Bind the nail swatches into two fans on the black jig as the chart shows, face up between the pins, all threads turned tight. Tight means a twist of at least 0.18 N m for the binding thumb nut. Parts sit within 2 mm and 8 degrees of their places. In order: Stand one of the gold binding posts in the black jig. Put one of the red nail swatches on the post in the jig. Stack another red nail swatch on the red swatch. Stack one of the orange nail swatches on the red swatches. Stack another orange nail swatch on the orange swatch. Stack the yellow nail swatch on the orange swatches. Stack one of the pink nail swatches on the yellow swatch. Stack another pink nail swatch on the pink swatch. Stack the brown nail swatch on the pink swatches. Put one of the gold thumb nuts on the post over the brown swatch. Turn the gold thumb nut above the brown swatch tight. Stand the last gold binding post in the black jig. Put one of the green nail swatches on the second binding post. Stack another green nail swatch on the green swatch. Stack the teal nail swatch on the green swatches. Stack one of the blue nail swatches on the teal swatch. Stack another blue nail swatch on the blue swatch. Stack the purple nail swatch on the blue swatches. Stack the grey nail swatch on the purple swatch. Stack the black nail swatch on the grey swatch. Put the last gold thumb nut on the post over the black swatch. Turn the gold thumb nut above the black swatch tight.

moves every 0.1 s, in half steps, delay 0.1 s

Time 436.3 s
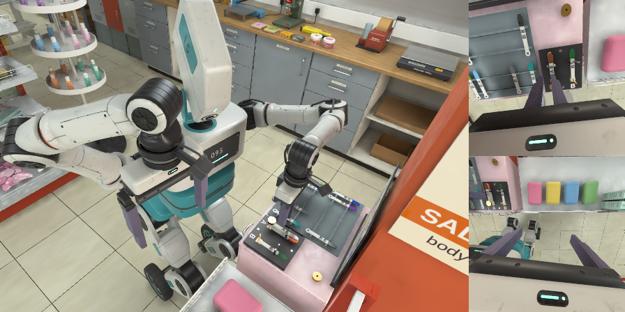C542 R473619333500600500428500431128e409587352 L547679383500600499440500420021e584624445

L555504582
L553502583
L553502581e518512595
L555504582
L555504582
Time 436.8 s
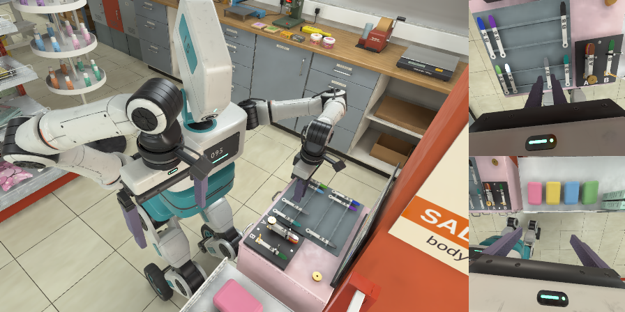C542 R473619333500600500428500431128e409587352 L564680408500600499440500420021e593630476

L553502581
L553502581
L553506579
L550512573
L533524552
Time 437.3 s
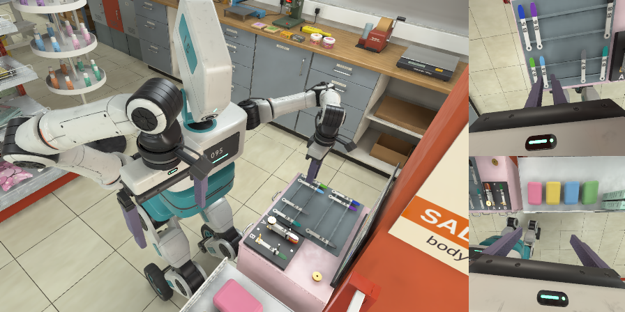C542 R473619333500600500428500431128e409587352 L578682430500600499440500420021e591638501

L518532529
L509528511
L502518502
L500510500500500500500
hold
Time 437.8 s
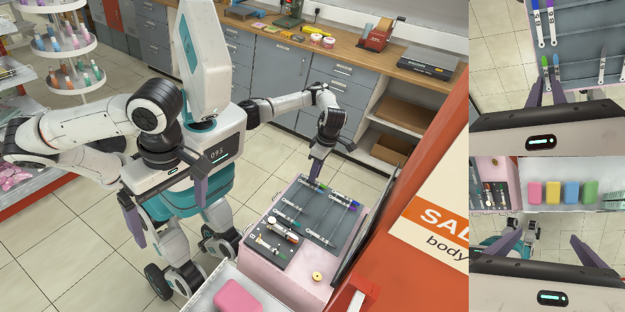C542 R473619333500600500428500431128e409587352 L581688434500600500440500420021e589641506

hold
hold
L500508500
L500516500
L500514500
L500508500
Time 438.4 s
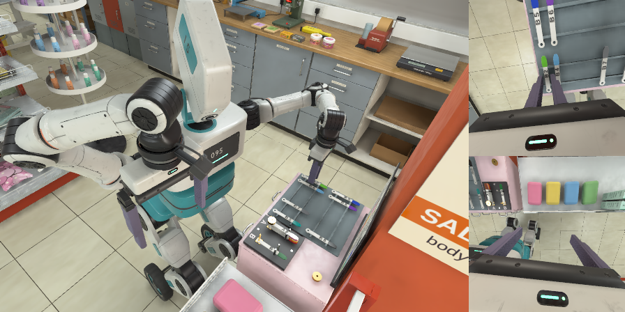C542 R473619333500600500428500431128e409587352 L581691434500600500440500420021e589642507

hold
hold
L500500498500500500480
hold
L500500500
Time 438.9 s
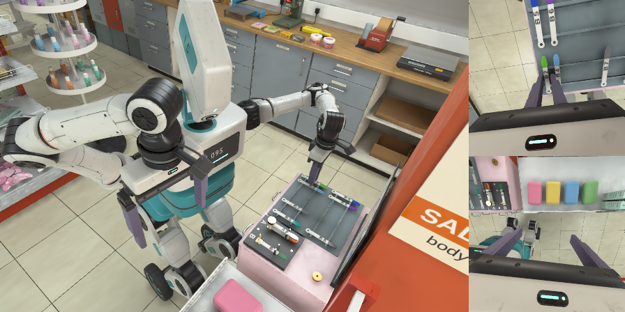C542 R473619333500600500428500431128e409587352 L581691434500600500440500420021e589642507

hold
hold
hold
L500496500
L498480498
L495460492e503478486
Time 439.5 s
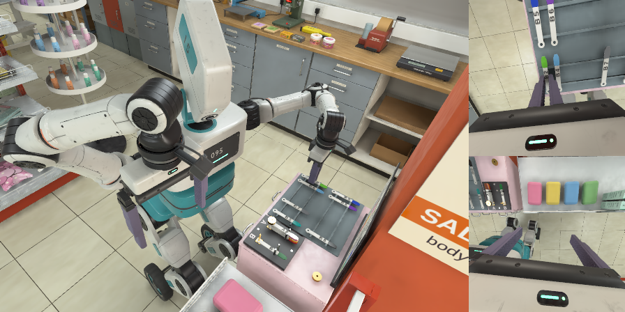C542 R473619333500600500428500431128e409587352 L581689434500600500440500420011e589642506

L478452467
L462454441
L451468425
L445482416
L443490414e504466404
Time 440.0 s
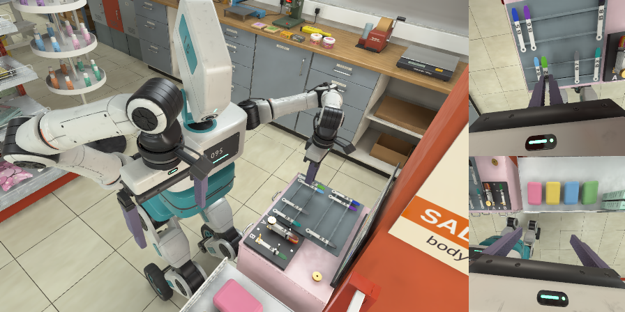C542 R473619333500600500428500431128e410587352 L572679420500600501440501420011e593634491

L441496412
L443498412
L443500412
L443500412
L443500414e470480410
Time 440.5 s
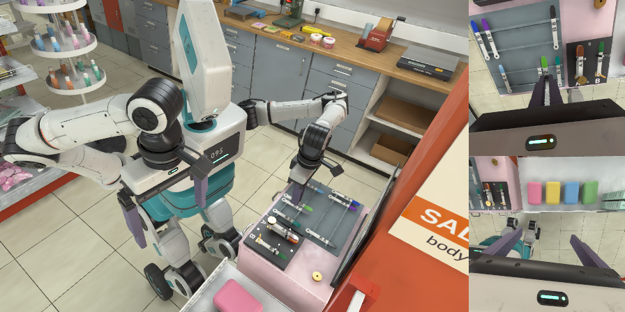C542 R473619333500600500428500431128e410587352 L554678393500600501440501420011e589626457

L443500414
L443500412
L445500414
L449502419
L458508435
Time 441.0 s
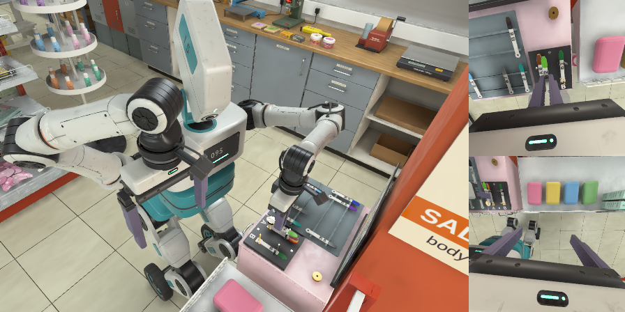C542 R473619333500600500428500431128e409587352 L538678370500600501440501420011e576623433

L473514456
L487514477
L499512492
hold
hold
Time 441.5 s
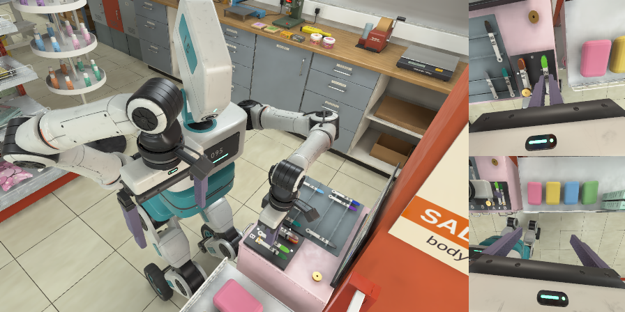C542 R473619333500600500428500431128e409587352 L534681364500600500440500420011e573624427

hold
L500506502
L500512502
L500520500
L500528498
L500530500
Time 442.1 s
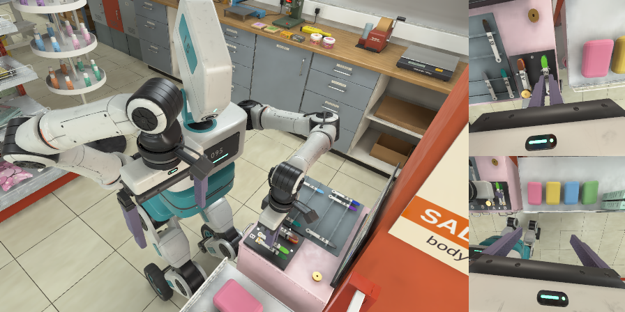C542 R473619333500600500428500431128e409587352 L534685364500600500440500420011e573627427

L500528500
L500520500
L500510500500500500510
hold
hold
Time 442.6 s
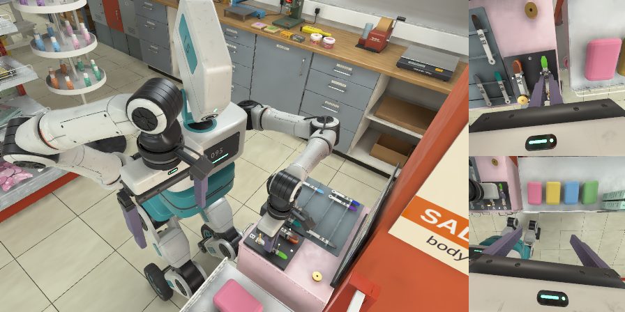C542 R473619333500600500428500431128e409587352 L534690364500600500440500420011e574629427

L500500500
hold
hold
L500498500
L500488500
L500476500
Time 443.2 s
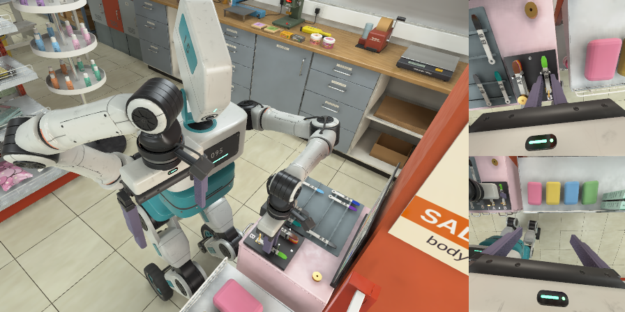C542 R473619333500600500428500431128e409587352 L534690364500600500440500420021e574629427

L500464500e494476504
L502460504
L513464523
L525474546
L536490568
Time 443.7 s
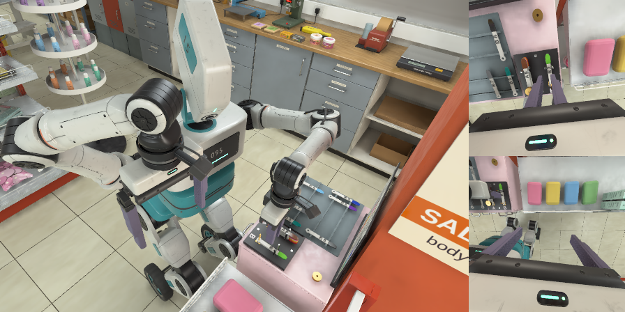C542 R473619333500600500428500431128e409587352 L536681367500600500440500420021e574624429

L545502585
L547510589
L545516583
L532526560e528514562
L518536535
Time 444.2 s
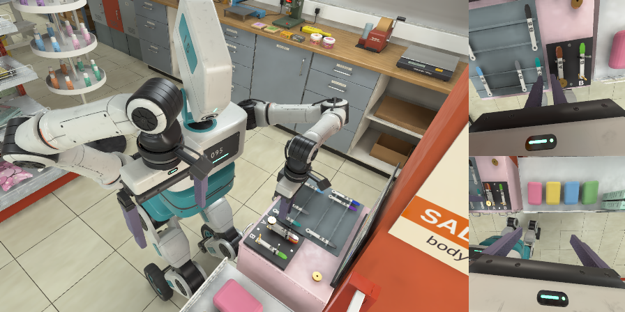C542 R473619333500600500428500431128e409587352 L548682389500600499440499420021e587626450

L507530516
L502520504
L500510500
hold
hold
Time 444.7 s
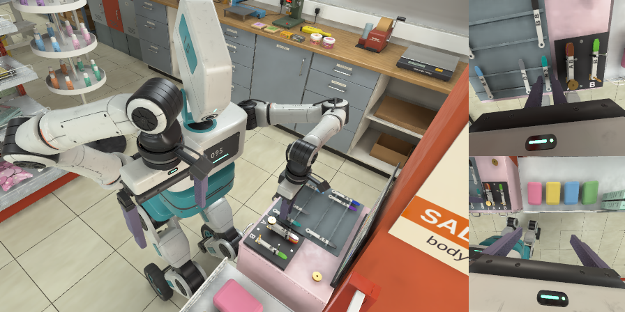C542 R473619333500600500428500431128e409587352 L549688392500600500440500420021e590629455

L500508500
L500516500
L500516500
L500510500
hold
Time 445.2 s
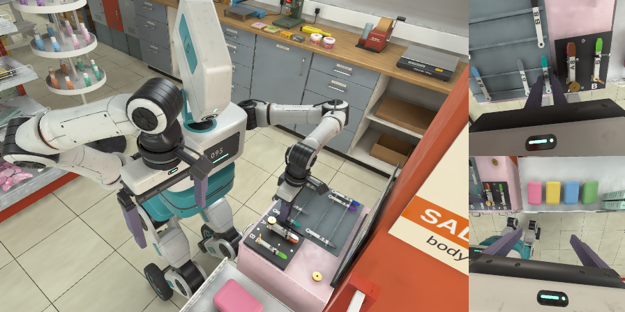C542 R473619333500600500428500431128e409587352 L549691392500600500440500420021e590630455

hold
L500500500500500500480
hold
hold
hold
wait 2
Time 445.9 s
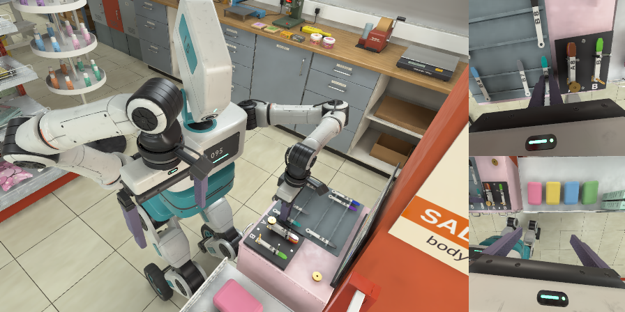C542 R473619333500600500428500431128e409587352 L549691392500600500440500420011e590631455

L500496500
L500480500
L498460496
L489446479
L479442459
L466464436
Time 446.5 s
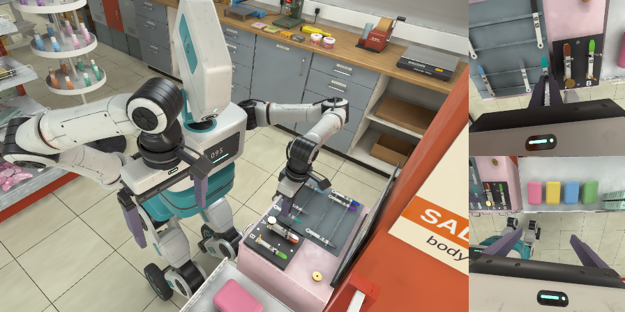C542 R473619334500600500428500431128e409587352 L548683390500600500440500420011e589627453

L457486419e457480423
L455498415
L457502419
L466510436
L479516455
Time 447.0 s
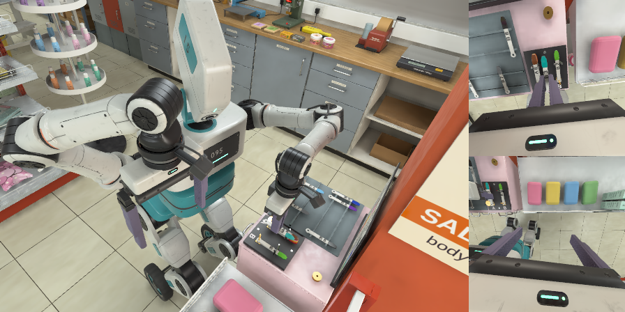C542 R473619333500600500428500431128e409587352 L537678370500600501440501420011e576622432

L489516477
L496512494
hold
hold
hold
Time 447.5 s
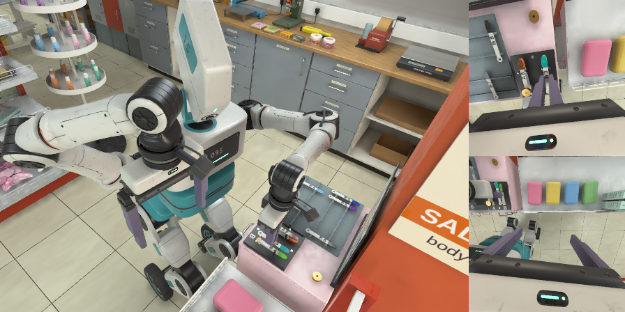C542 R473619333500600500428500431128e409587352 L534681364500600500440500420011e573624427

L500506500
L500512500
L500520500
L500524500
L502526500
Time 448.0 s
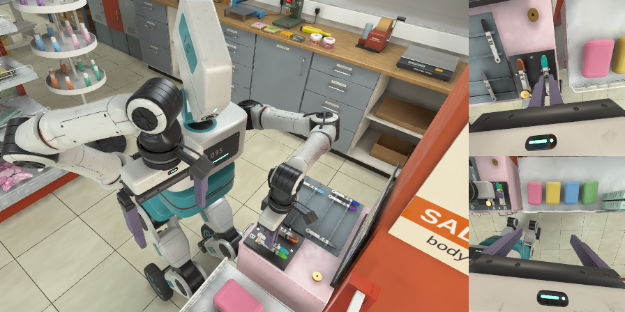C542 R473619333500600500428500431128e409587352 L534685364500600500440500420011e573625427

L502526500
L500518500
L500510500500500500510
hold
hold
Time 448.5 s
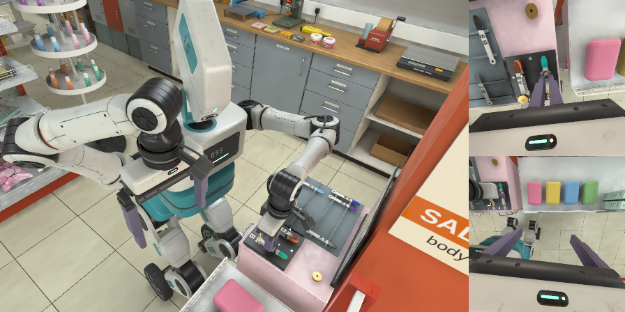C542 R473619333500600500428500431128e409587352 L534690364500600500440500420011e574628427

hold
hold
hold
L500498500
L500488500
L500478500
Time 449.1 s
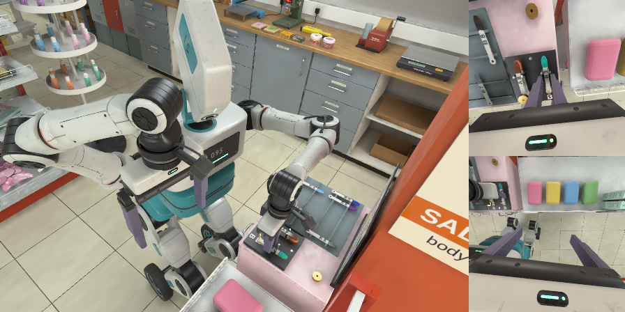C542 R473619333500600500428500431128e409587352 L534689364500600500440500420021e574628427

L498468500
L500464502
L513466519
L527472542
L542486565e542490563
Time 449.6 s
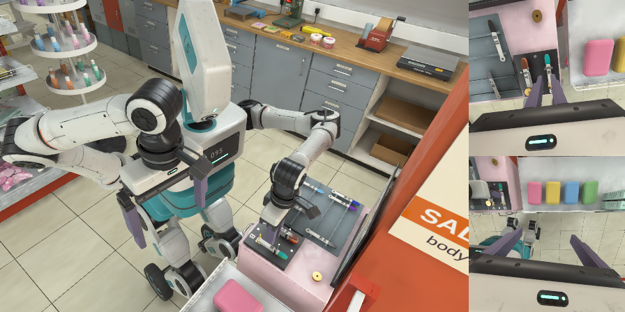C542 R473619333500600500428500431128e409587352 L536680367500600500440500420021e574624429

L551498579
L555502586
L557504586
L557504586
L555504586
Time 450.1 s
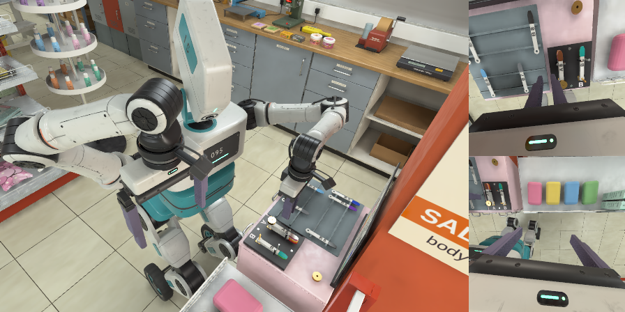C542 R473619333500600500428500431128e409587352 L551680389500600499440499420021e587625451

L555504586e522512596
L557504586
L557502586
L555504586
L553508583
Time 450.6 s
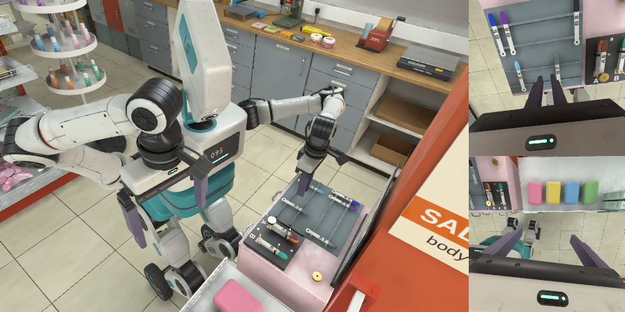C542 R473619333500600500428500431128e409587352 L568681415500600499440499420021e593632484

L551512577
L537522554
L520532531
L509530515
L504518504
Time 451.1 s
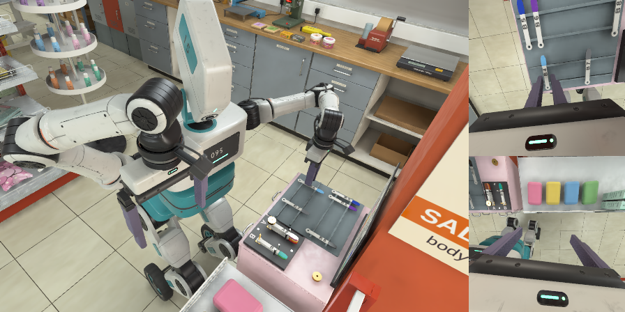C542 R473619333500600500428500431128e409587352 L576687428500600500440500420021e591639499

L500508500
hold
hold
L500510500
L500518500
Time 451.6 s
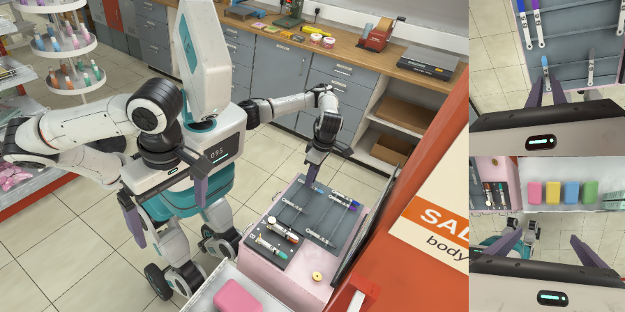C542 R473619333500600500428500431128e409587352 L576688428500600500440500420021e591639499

L500514500
L500508500
hold
hold
L500500500500500500480
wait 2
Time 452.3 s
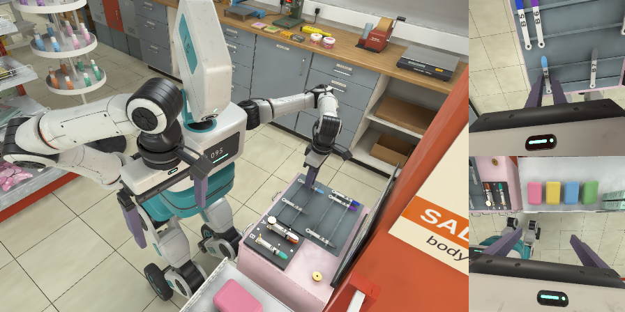C542 R473619333500600500428500431128e409587352 L576691428500600500440500420021e591640500

hold
hold
hold
L500496498e500494502
L498478496e500486496
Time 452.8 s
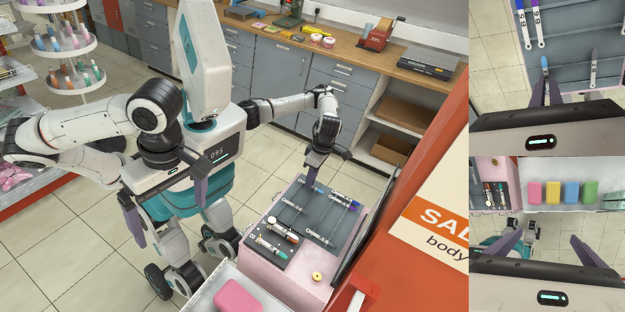C542 R473619333500600500428500431128e409587352 L576691428500600500440500420011e591640500

L493458490e501476482
L476450464
L458454437
L447468419
L442482410
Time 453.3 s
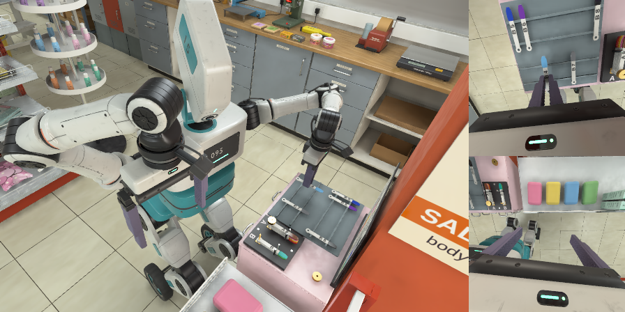C542 R473619333500600500428500431128e410587352 L568680416500600501440501420011e593631483

L440492410
L442498408e486474401
L442500408e478476404
L442500408e470480404
L442498408
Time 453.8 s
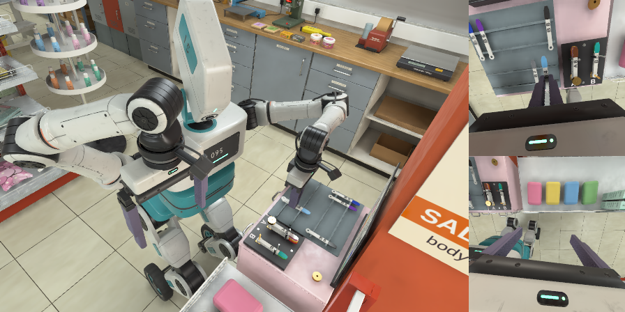C542 R473619333500600500428500431128e410587352 L551679390500600501440501420011e588624454

L442498408
L442500410
L445502414
L456510431
L471516452
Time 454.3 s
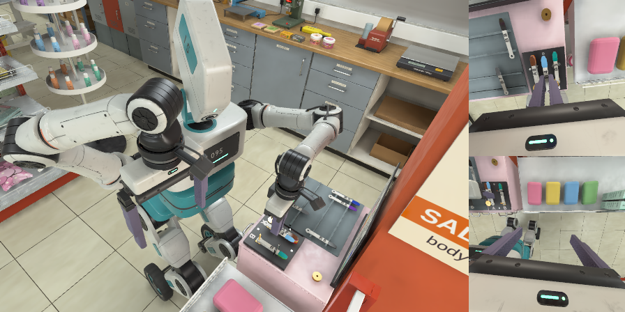C542 R473619333500600500428500431128e409587352 L537679368500600501440501420011e577623433

L488514475
L499510492
hold
hold
L500500500
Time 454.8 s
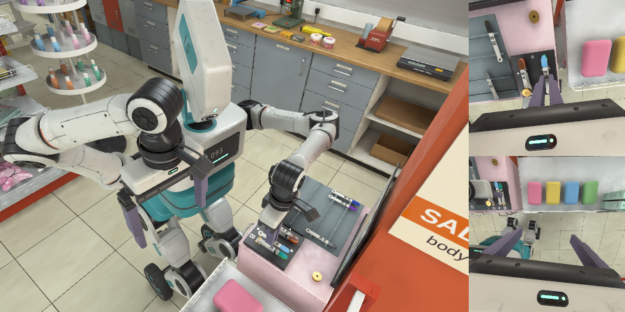C542 R473619333500600500428500431128e409587352 L534681364500600500440500420011e573624427

hold
L500502500
L500506500
L500512500
L500518500
L500522500
L500522500
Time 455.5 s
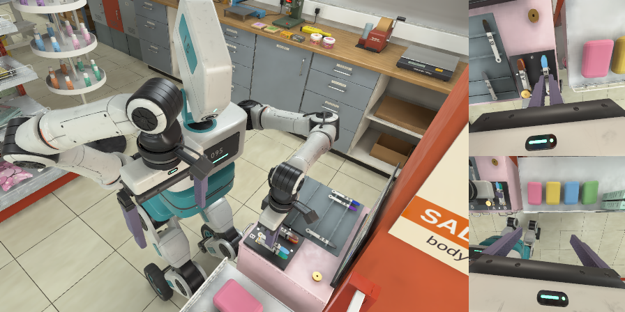C542 R473619333500600500428500431128e409587352 L534685364500600500440500420011e573626427

L500522500
L500516500
L500510500500500500510
hold
hold
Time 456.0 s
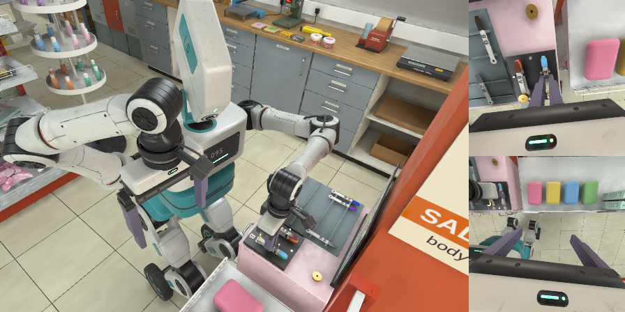C542 R473619333500600500428500431128e409587352 L534689364500600500440500420011e574628427

hold
L500498500
L500490500
L500480500
L500472500e494480504
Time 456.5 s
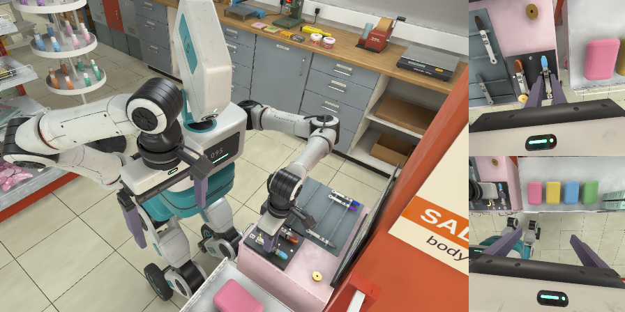C542 R473619333500600500428500431128e409587352 L534688364500600500440500420021e574628427

L504466502
L519466513
L540472529
L561486544
L575498557
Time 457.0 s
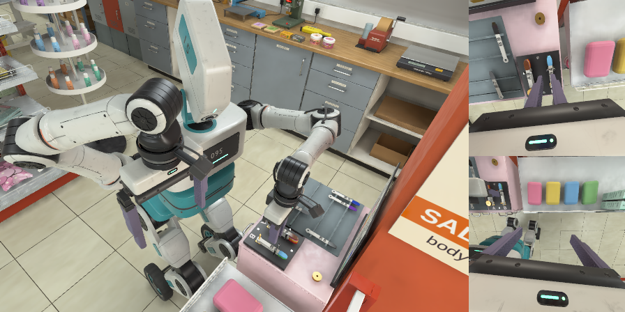C542 R473619333500600500428500431128e410587352 L540679368500600500440500420021e578624435

L580504561
L582504559500500500500
L582502559e535508576
L580502561
L580502561
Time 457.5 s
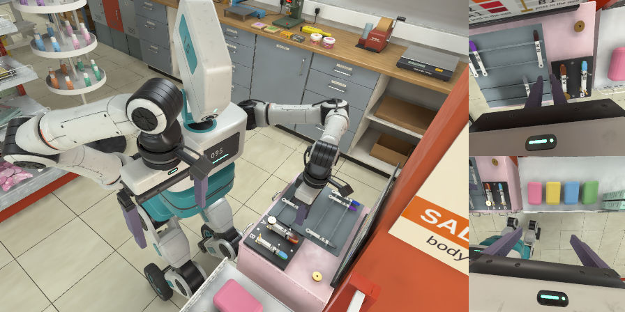C542 R473619333500600500428500431128e409587352 L561680383500600499440499420021e588627452

L580504559
L582502559
L582502561
L580502561
L580504559e502510560
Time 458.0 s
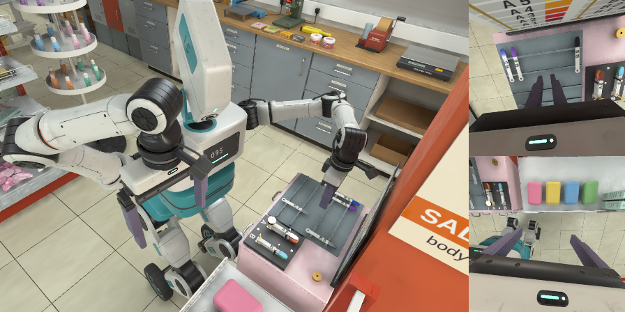C542 R473619333500600500428500431128e409587352 L586681402500600500440499420021e594633476

L581506557e499508554
L575510553e499514546
L554522539e500518532
L529532522e498512524
L511530509e499508512
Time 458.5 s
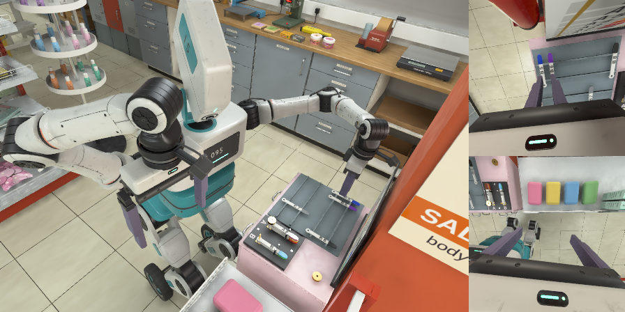C542 R473619333500600500428500431128e409587352 L604684415499600500440499420021e594636487

L504518502
L500508500
hold
hold
L500510500
